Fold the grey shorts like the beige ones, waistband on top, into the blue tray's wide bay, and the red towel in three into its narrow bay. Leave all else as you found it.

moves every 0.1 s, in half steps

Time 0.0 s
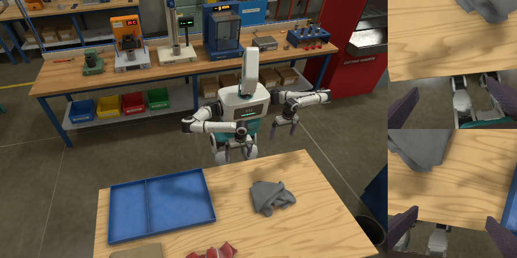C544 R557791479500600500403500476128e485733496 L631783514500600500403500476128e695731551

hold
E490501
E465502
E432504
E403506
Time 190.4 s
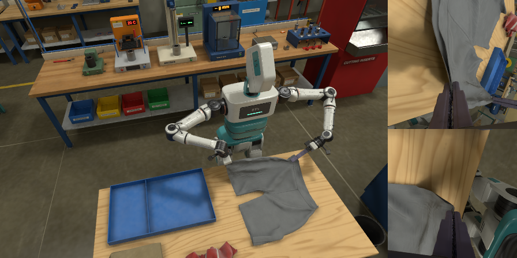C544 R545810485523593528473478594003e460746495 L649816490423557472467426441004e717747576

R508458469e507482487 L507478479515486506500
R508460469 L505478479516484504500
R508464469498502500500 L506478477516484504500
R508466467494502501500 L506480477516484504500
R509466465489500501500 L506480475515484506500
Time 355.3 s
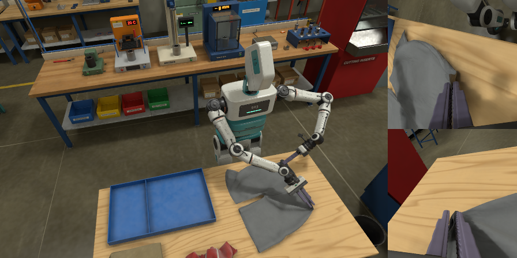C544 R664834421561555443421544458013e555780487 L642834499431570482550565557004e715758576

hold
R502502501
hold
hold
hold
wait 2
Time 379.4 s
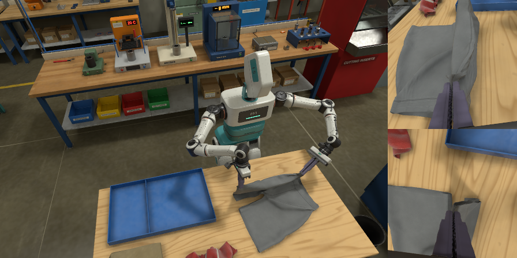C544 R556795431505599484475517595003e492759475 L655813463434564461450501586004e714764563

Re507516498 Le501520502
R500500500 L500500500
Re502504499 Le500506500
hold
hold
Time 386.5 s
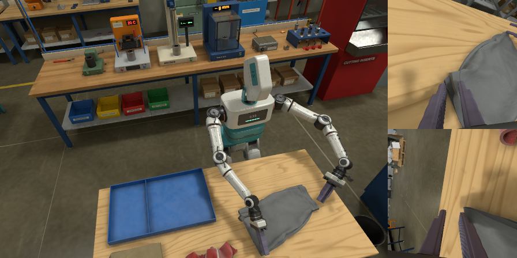C544 R581833355521557421486582556025e529782472 L678832427448567448421439502023e702773536

R499466504500496506500 L509464513499498496500
R498466514501492511506 L498464508501496490506e516462519
R496462530505490514500 L489462503502496486500
R492460545506488516507 L485460500502494486506
R490456559504488516500 L477458500502494486500
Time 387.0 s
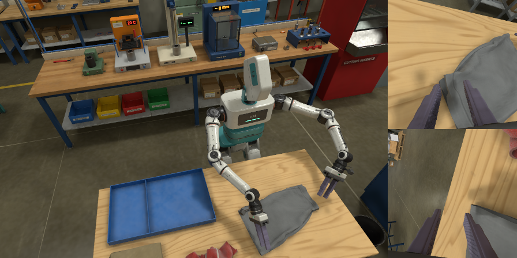C544 R580823361520561424473578556044e520777471 L677822429456572446415447498043e706763540

R489452572504488516506 L471456498500494485507
R487448586506490516500 L462452494500494485500
R487450586506490514500 L459454491501494488500
R491470556 L472470495
R495492519501498502500 L490492499501500498500e495484495
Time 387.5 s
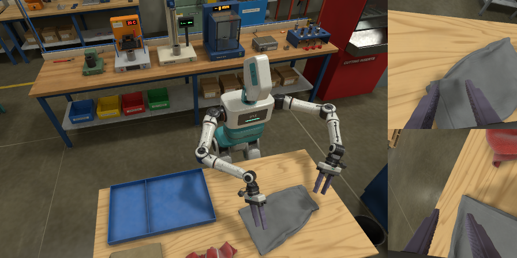C544 R577811380519566428459573555050e503771472 L668811428467576445410457494050e705753539

L501502498
hold
R501500504501498502506 L496500499500498500506
R497496532502488509500 L482502491497496495500
R491490562500478515513 L464502480494494490513
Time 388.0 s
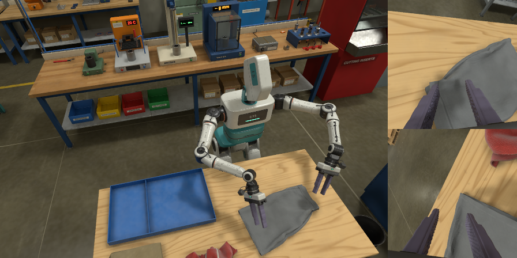C544 R577811383520567429454571554056e501770473 L667811427469577444409458493050e704751538

R488490573500474516500 L453500475492492490500
R490494574501472519506 L455500475492492490519
R493494571501472519500 L457504474492492490500
R492494568501474519507 L457504474493492488507
R493496564501474519500 L455506473493492488500e460472464
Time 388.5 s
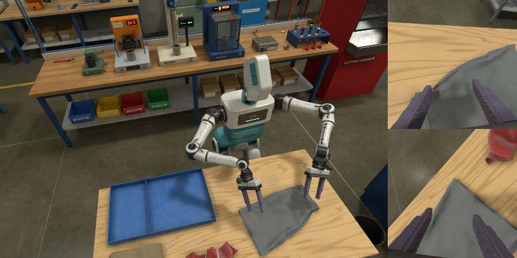C544 R574808403525571434431561539076e488767477 L654812420482575437406467488076e696746530

R495498563501472519504 L458504472492492490504e456472463
R496500559502472517500 L458506472494492490500e454482463
R497500555500472516500 L458508472495492488500
R498502553498472516500 L458512470497492487500
R498502551496472513500 L458514470497492487500
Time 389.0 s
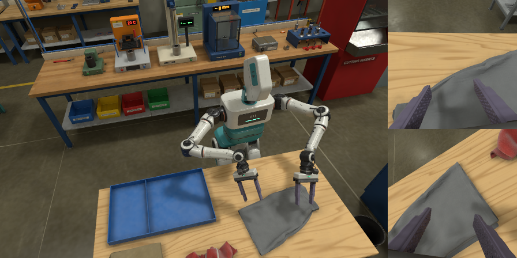C544 R573808419530575441414549518080e481765481 L643814412495573432404477483080e683742519

R499504549496470513500 L458518470499492487500
R501506550496470513500 L458522470499494487500
R502508546496472513500 L459526468499494487500
R500510544496472513500 L461530469499492487500e425518463
R501512542496470513500 L459530468498492485500
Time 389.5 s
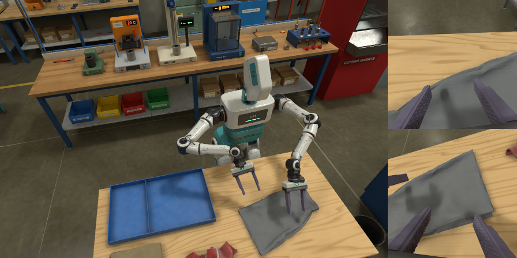C544 R573810432536576446408537491080e476764485 L632820403508573432403489476080e665746508

R503512540496470513500 L457532467498494485500
R504512538496472513500 L460536466499494487500
R505512535497474512500 L465534468499494489500
R505508520498482508500 L476520481498496493500
hold
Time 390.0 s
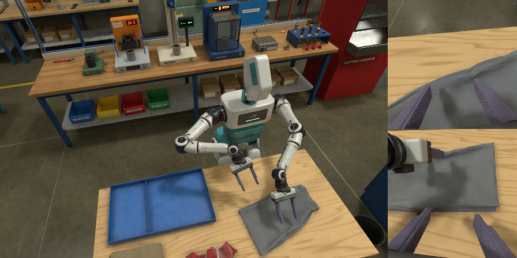C544 R574813441540579453409526468080e474764486 L622829395520571433404500471080e645757502

hold
R500500500 L502500501500500500500
hold
L499502498
L502514492
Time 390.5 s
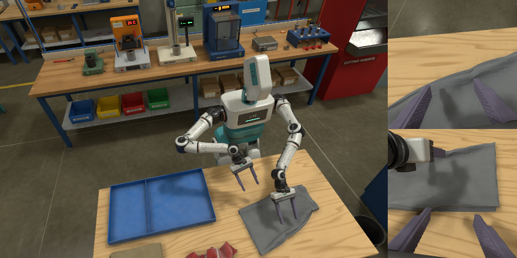C544 R574813441540579453409526467080e474763486 L622829395521571432404500471080e644757502

L504528485
L505532481
L503530482501502498500
L503518490
L501508496500500500500
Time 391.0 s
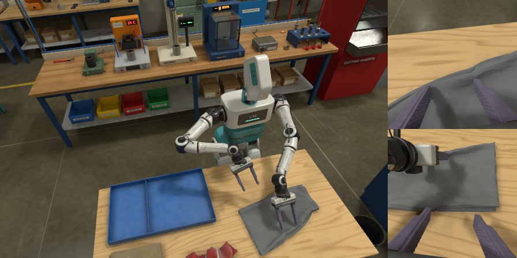C544 R574813441540579453409526467080e474763486 L623836391520571433404501472080e640765501

L502500499
hold
hold
L500504500
L501508498
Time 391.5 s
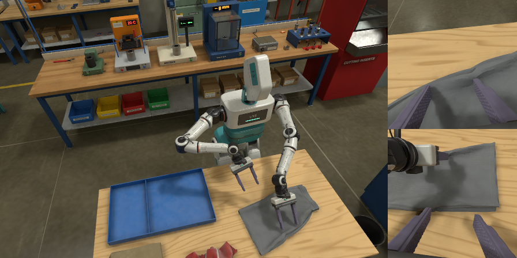C544 R574813441540579453409526467080e474763486 L623836391520571433404500471080e639766501

L501512498
L500512500
L498510499
L498510499
L500512500
